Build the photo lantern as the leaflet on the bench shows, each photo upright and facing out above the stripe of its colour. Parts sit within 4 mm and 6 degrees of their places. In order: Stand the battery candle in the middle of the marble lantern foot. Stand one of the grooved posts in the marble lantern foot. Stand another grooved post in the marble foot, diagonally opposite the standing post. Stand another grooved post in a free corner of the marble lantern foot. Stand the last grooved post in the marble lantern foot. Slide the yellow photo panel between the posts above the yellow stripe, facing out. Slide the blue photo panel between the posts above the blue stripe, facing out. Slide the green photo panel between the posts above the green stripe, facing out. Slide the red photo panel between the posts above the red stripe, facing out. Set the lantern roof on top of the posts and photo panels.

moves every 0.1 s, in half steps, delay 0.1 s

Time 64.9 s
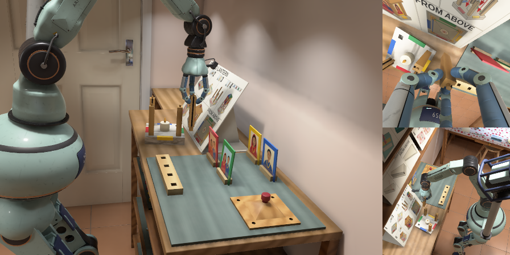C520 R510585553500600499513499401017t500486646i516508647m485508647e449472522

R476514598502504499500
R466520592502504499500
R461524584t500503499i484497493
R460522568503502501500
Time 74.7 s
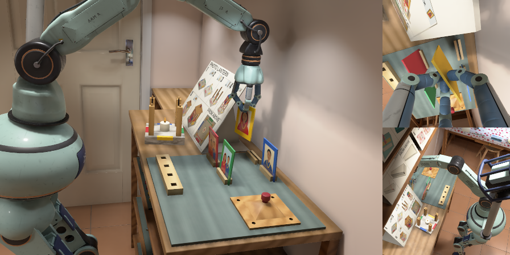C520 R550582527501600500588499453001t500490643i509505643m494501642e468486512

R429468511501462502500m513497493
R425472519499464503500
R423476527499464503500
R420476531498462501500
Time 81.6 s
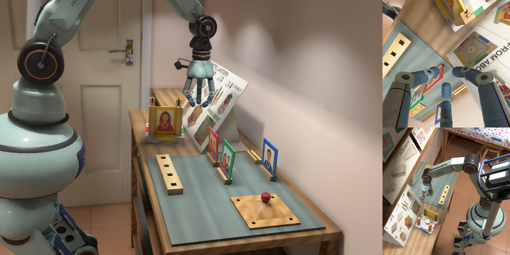C520 R520585535502600502589497545028t500477646i519511646m481511646e453472513

R585518444500510496500
R586514441498510497500
R586514441499512498500
R587514443501512497500
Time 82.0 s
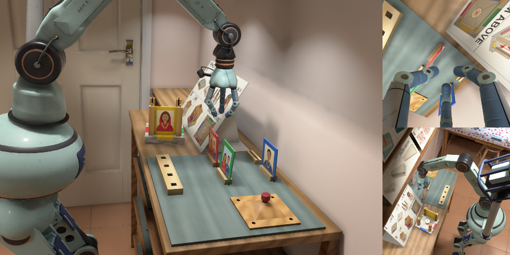C520 R539588522503600502592496538030t500477647i520512647m480512646e465482509

R585516444500510496500
R585518444498510497500
R582520446499510498500
R577522449501508497500
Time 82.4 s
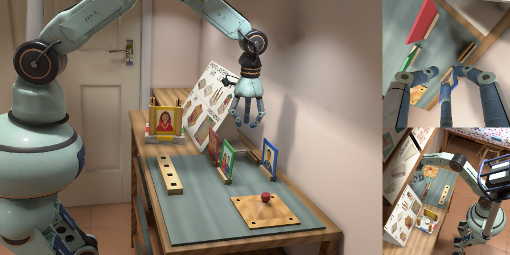C520 R557592510504600502595495530031t500477647i520512647m480512646e477495504

R565520457501506497500
R551516465499506498500
R537512477
R524508485499502498500
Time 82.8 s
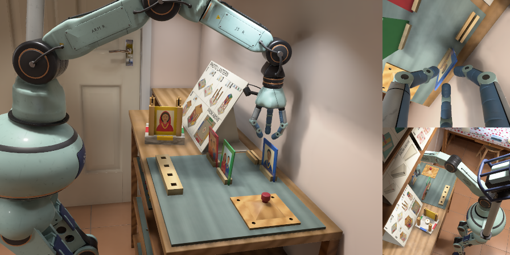C520 R570595501505600502597495526031t500477647i520512647m480512646e485508500

R512504493
hold
hold
R497508499
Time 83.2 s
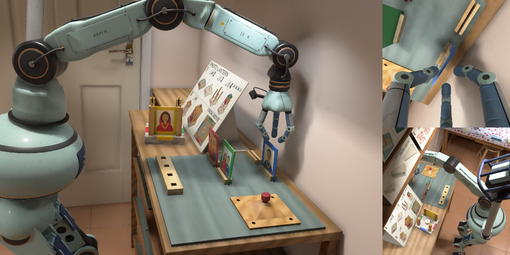C520 R573596499505600501597494525031t500477647i520512647m480512646e486510500

R496516498502502499500
R497522499
R498528501
R500530500t500505499i494497498m505497498
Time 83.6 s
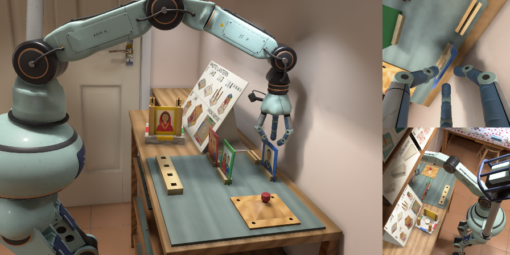C520 R572600499506600502597494524031t500477647i520512647m480512646e486511499

R500528500t500505500i496498500m504498500
R500520500
R501512502t500501500i498499500m501499500
Rt500508497i490494496m509495496
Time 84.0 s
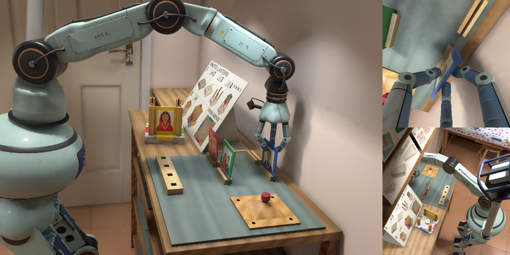C520 R572605499506600502597494524022t500481646i517510646m483510646e487513499

Rt500503499i497498499m503498499
R500500500t500505498i494496497m506496497
Rt500501502i500500503m500500503
hold
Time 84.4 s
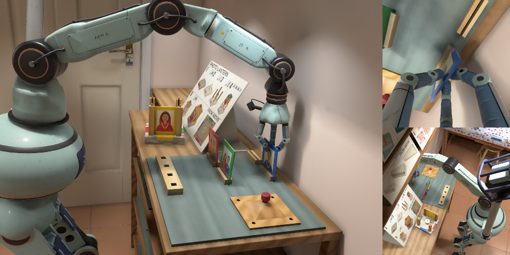C520 R572606499506600502597494524009t500487645i510506644m489506644e487513500

Rt500496501i499500502m500500502
Rt500496500i496498500m504498500
Ri495497500
Ri496497500m504498500
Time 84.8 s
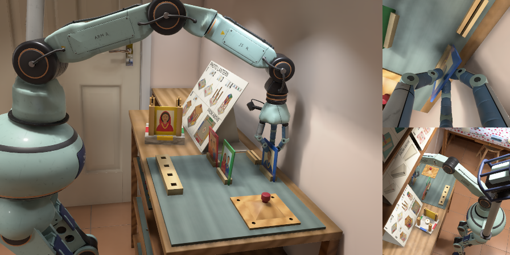C520 R572606499506600502597494524009t500483646i509505647m490506646e487513500

Ri495497499m504498500
Ri496498499m504498500
Rt500501500m502499499
Rt500508497i490495494m510495494
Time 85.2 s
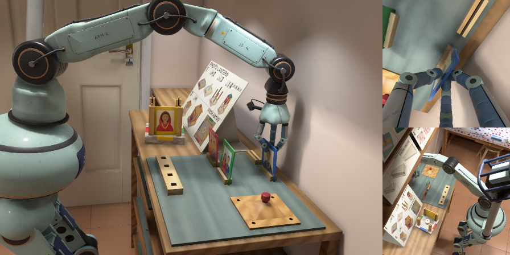C520 R572606499506600502597494524005t500483646i506503647m493504647e487513500

Rt500504500i497499499m504498499
Rt500501500i497499498m503499499
Rt500505497i489494493m510495494
Rt500512493i481490487m518491487
Rt500514492i479489484m520489485
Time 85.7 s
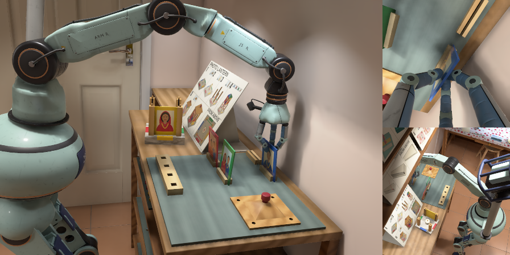C520 R572606499506600502597494524002t500486646i505502647m494502646e487513500

Ri479489485
hold
hold
R500486500
R498472501
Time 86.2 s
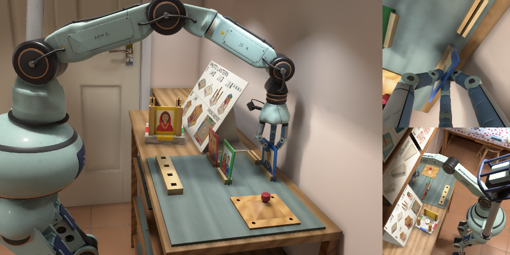C520 R572605499506600502597494524000t500486645i504501646m494501646e487513500

R493460504500504500500
R485450510500508500500
R463442521501518502500
R445438532501528502500
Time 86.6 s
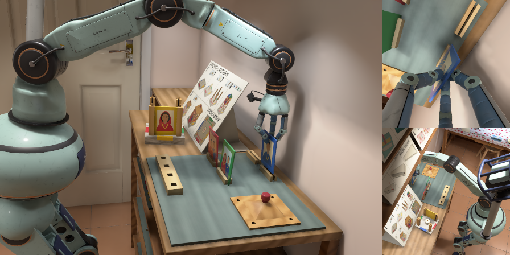C520 R570596501506600502598494519000t500486645i504501646m494501646e482503501

R432440543502536503500
R425442550502540503500
R420448550502542503500
R418450554502542503500
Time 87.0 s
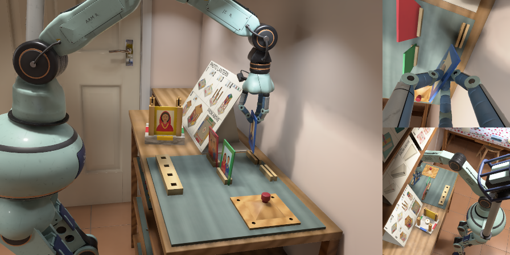C520 R555583511506600502600494492000t500486645i504501646m494501646e469485505

R417456559503542505500
R418460561503542505500
R417466564503544505500
R419470567503544505500
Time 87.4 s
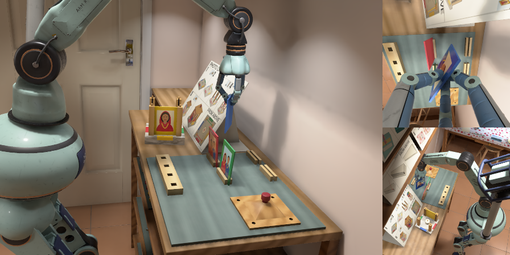C520 R537574523504600502592497461000t500487645i504501646m494501646e455473509

R423474572502544503500
R425476576502544503500
R427476579503544505500
R431476581503546505500
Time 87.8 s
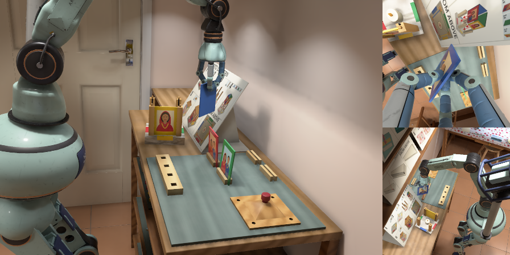C520 R520568539503600502574499432000t500487645i504501646m494501646e443467513

R432482583503546505500
R432490583502544503500
R433496585502542503500
R433502585502542503500
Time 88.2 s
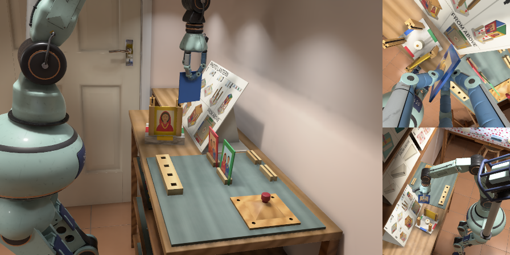C520 R504565558502600503547501412000t500487645i504501646m494501646e436464517

R433508582502540503500
R438510577502536503500
R446512567502530503500
R459512554502524503500
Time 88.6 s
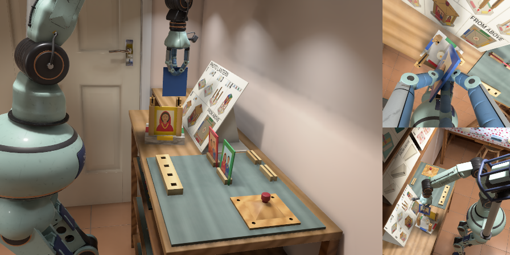C520 R490567575501600503520502402000t500487645i504501646m494501646e433464522

R470510538502518503500
R482504523501510502500
R490502511
hold
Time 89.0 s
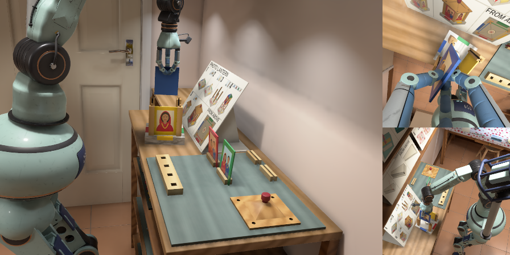C520 R484568583500600503508503400000t500487645i504501646m494501646e433465524

hold
hold
R501504502494502499500
R502506503488502496500
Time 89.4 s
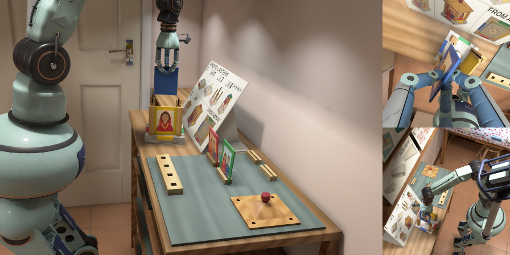C520 R484569583500600502508502400000t500487645i504501646m494501646e433465525

R502508503491500496500
R501510502
R500514500
R499518498
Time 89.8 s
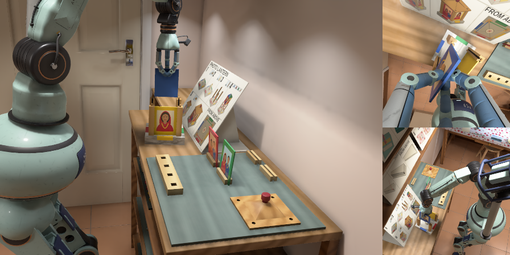C520 R485571583502600497508497400000t500487645i504501646m494501646e434466527

R500516500
R500510500
R500504500
hold
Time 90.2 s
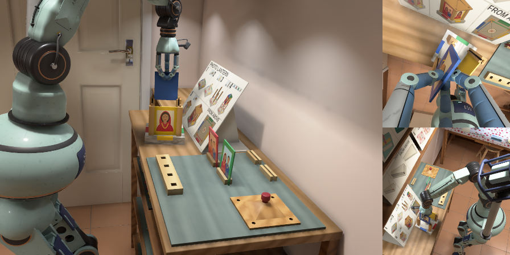C520 R485574583502600497508497400000t500487645i504501646m494501646e435467528

hold
R498510501
R498522501
R500534500
R500544500
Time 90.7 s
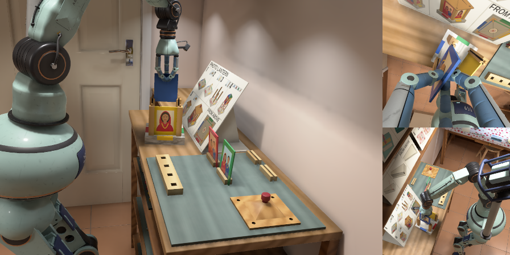C520 R485577583502600497508497400000t500487645i504501646m494501646e437468530

R498552501
R498552501
R499556498
R499556498
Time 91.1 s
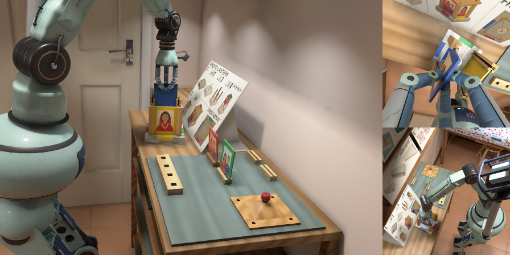C520 R484588584501600497508497400000t500487645i504501646m494501646e440472534

R500552500
R500546500
R500534500
R500520500
